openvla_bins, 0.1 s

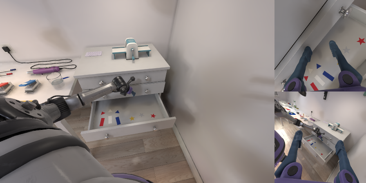R 315 -28 220, -78 -30 55, 62 -50 61, 100. L -56 7 829, 22 24 95, 89 35 -29, 54. Camera 1242, 0 -74 -68

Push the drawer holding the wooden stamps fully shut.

128 128 128 128 128 128 255 127 126 131 129 127 127 139
